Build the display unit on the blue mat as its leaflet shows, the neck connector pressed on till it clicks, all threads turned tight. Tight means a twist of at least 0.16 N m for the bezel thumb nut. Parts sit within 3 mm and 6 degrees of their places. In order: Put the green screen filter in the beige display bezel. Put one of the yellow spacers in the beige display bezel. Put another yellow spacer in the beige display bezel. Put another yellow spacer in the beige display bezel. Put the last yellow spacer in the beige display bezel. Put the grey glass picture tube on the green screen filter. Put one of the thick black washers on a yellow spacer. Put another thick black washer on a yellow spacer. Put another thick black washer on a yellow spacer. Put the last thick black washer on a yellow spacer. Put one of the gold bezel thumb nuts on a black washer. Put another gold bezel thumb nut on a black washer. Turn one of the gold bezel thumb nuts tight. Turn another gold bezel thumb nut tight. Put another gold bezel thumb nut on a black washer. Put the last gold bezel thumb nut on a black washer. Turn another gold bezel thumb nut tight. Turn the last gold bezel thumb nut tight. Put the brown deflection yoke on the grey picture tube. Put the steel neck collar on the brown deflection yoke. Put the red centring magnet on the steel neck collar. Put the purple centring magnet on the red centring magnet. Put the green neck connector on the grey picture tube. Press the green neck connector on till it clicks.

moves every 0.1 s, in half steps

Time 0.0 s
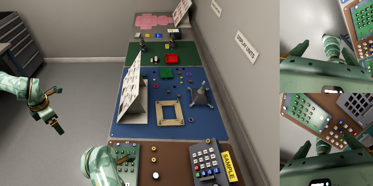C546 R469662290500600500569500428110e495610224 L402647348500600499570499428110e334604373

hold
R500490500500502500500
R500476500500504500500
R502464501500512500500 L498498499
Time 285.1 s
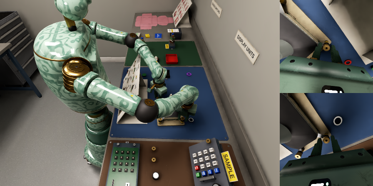C546 R553703387499600499594500465030e500624345 L521702429500600500445500583030e482625487

R498484499 L499480502
R498466499500498500500 L499458502
R496448499500496500500 L500432500500492500500
R492438497500494500500 L500412500500484500500
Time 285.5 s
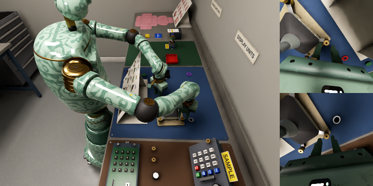C546 R552694387500600499594500467030e500620343 L521691429500600499441501581030e483620490

R489440495500492500500 L500402500500480500500
R485452494500492500500 L499398502500478500505
R485468494 L499394502500478500500e504424508
R488482496 L498394503502478501504
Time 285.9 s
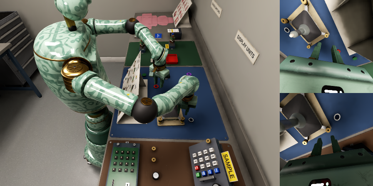C546 R550685385500600499596500471030e498614338 L521668430501600500429501570039e485605493

R494490498 L491398513502478501500
R498496499 L484402526500478500503
L475414543499480502500
L465428561499480502504
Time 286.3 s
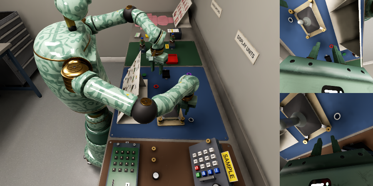C546 R549685385500600500596500471030e498614338 L517648437501600499418501558046e483590500

L456448577500478500500
L450470585502478501503
L447486590500478503500
L446496591500478503504
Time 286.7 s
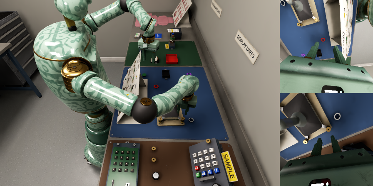C546 R549685385500600500596500471030e498614338 L506642455501600499410501543053e477581519

L445502593500478503500e452480589
L444504590500478503503
L444504590502478501500
L446504591502478501504
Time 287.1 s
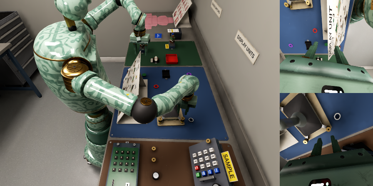C546 R549685385500600500596500471030e498614338 L496642473501600499404501529056e465578539

L445504593500478503500
L446504591500478503503
L446508591502478501500
L447512590502480501503
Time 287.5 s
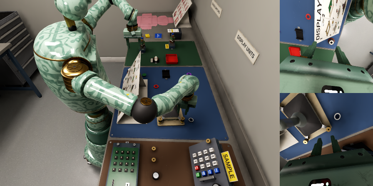C546 R549685385500600500596500471030e498614338 L485643493501600499401501513063e448580556

L446524587502478501500
L451540580502478501500
L459562569499478502500
L467578555499478502500
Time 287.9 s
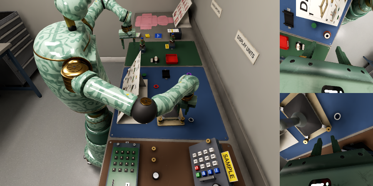C546 R549685385500600500596500471030e498614338 L474654512501600499400501494066e430589568

L476592537502478501500
L485600521502478501500
R498500499 L494600508500478500500
L498600503501478498500
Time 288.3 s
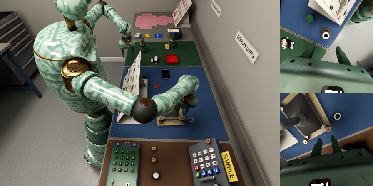C546 R549685385500600500596500471030e498614338 L472676516500600499403500477066e426600571

L497600500501480498500
L498596499500480500500e526534494
L498580499500484500500e525528493
L501564498500488500500e520528492
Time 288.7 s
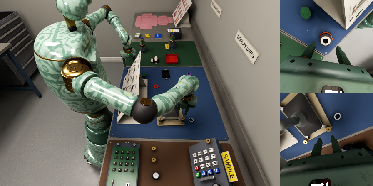C546 R549685385500600499596500471030e498614337 L471694516500600500406500465066e431608569

L501544498e513520495
L498526499e507510497
L497512500
hold
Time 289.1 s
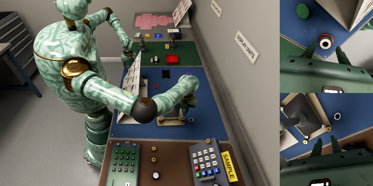C546 R549685385500600499596500471030e498614338 L471701516500600500407500463066e434611568

hold
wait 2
L502514501
L505530503
L503534502
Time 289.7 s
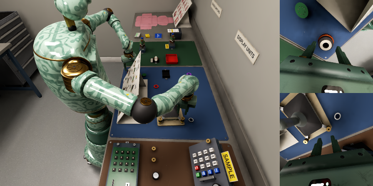C546 R549685385500600499596500471030e498614338 L472703517500600500407500463066e435613568

L500530500
L500524500
L500514500
L500506500
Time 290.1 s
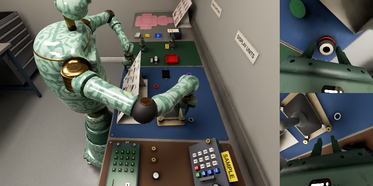C546 R549685385500600499596500471030e498614338 L472709517500600500407500463066e436615567

hold
hold
L500498500501500498478
hold
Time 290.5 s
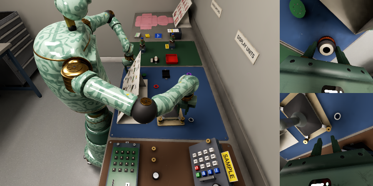C546 R549685385500600499596500471030e498614338 L472710517500600500407500463053e436616567

hold
hold
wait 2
R500480500 L499482504
R500456500 L498464513
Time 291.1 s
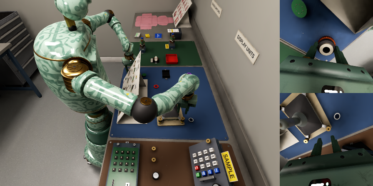C546 R549682385500600500596500471030e498613337 L472707518501600500407501463053e435615567

R498432499 L499452536
R498414499 L501448557
R498404499 L502452570
R500402500 L503460573
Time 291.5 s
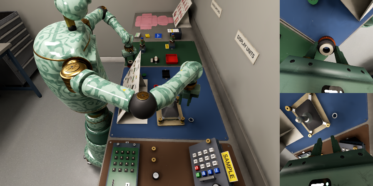C546 R549666385500600500596500471030e497605336 L473698528501600500407501463053e424609571

R500402500 L503468566
R499408502 L500478552
R497424500 L500484534
R498440499 L502490521
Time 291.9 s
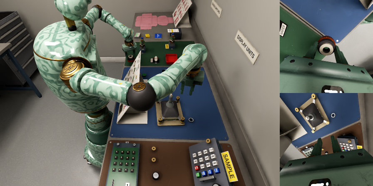C546 R549644385500600500596500471030e497595336 L473692541501600500407501463053e415608573

R501460498 L500494510
R501476498
R500488500
hold
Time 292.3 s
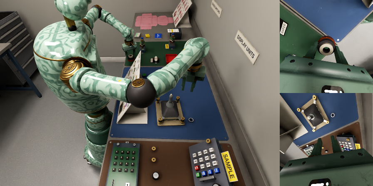C546 R549640385500600500596500471030e497592337 L473692541501600500407501463053e414608573

hold
R498500499
hold
B500501495
B500501487
B499502477
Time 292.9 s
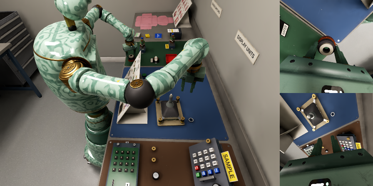C546 R549640384500600500595500470030e495592336 L474692541501600500407501464053e416608573

L501498498 B499503469
B499505460
B499506452
B499506445
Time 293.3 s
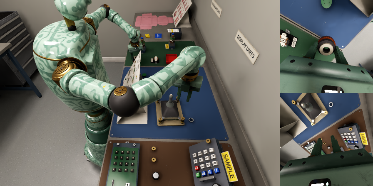C546 R541640369500600500591500458030e482592328 L487692534501600500403501476053e432608573

B499507438
B499507433
B499508428
B499508425
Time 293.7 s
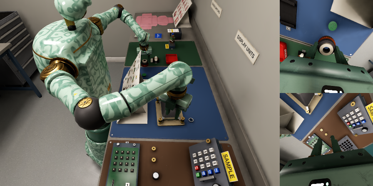C546 R526640349500600500582500443030e458592318 L502692521501600500400501493053e459608568

B499509421
B499509419
B499509419
B499508421
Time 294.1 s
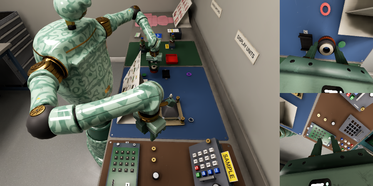C546 R498640324500600500563500423030e427592313 L521692496501600500402501521053e489608555

B499508423
B499508426
B499508430
B499508433
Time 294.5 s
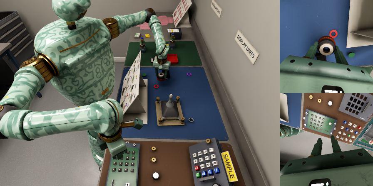C546 R470640310500600500544500410030e398592315 L531692472501600500409501542053e514608537

B499507440
B499505448
B499505454
B499504462
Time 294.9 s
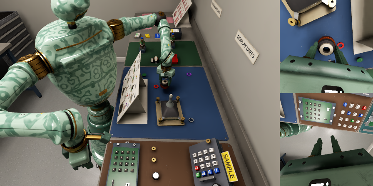C546 R447640304500600500529500404030e378592321 L535692453501600500418501557053e529608520

B499503472
B500502481
B500501490
hold
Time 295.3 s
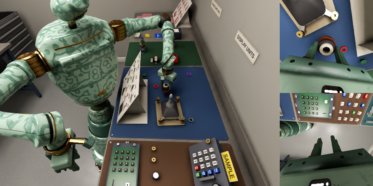C546 R438640303500600500522500403030e370592324 L536692446501600499422501562053e534608513

hold
hold
L499478498
L500454496
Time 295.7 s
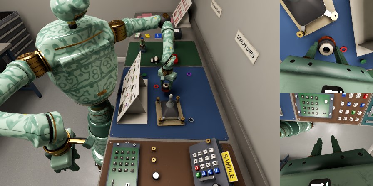C546 R438640303500600500522500403030e370592324 L536692446500600500422501562053e533607514

L500432487
L501416473
L500416453
L503422435
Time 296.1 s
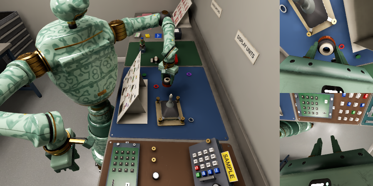C546 R438640303500600500522500403030e370592324 L536674440500600499422501562053e534603512

L505434420
Re498500501 L503446412e522462415
L502458411e516464413
L503470412e510470413
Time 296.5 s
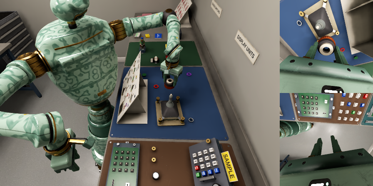C546 R438640303500600500522500403030e370591324 L536662421500600500422500562053e539596493

L503488426e506486429
L501506446
L501516473
L500516491
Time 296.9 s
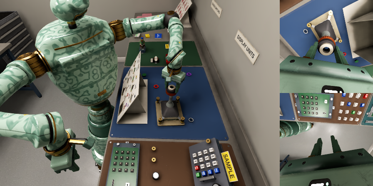C546 R438640303499600500522500403030e370592324 L537662408500600500422500562053e540594481

L498510501
L499502503500498500500
hold
L501498502500500500500
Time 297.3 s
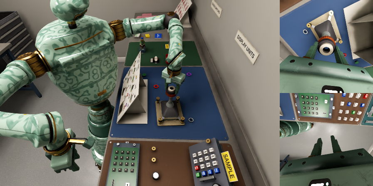C546 R438640303500600500522500403030e370592324 L537663408500600499421500561053e540595481

hold
hold
L498498501
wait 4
L497498499
hold
